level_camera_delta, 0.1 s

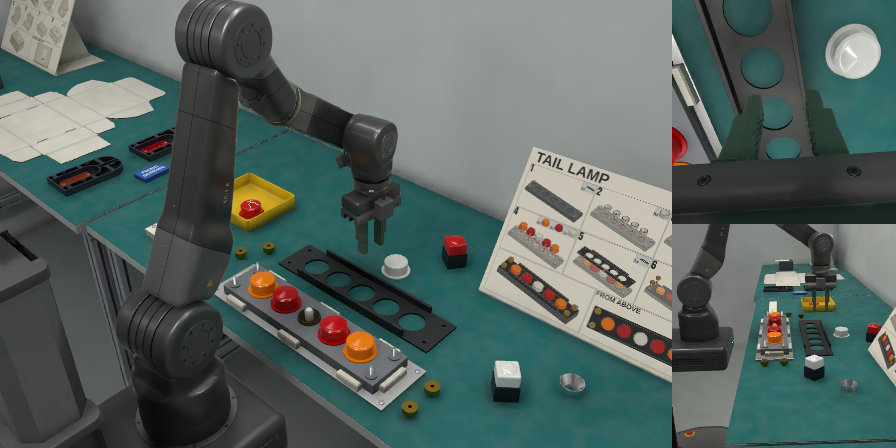R 51 787 1113, 0 100 1, 76 0 64, 32. Base. Camera 902, -1 55 83, 100 2 0

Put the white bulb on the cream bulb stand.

R460497460499496500500 B500500500
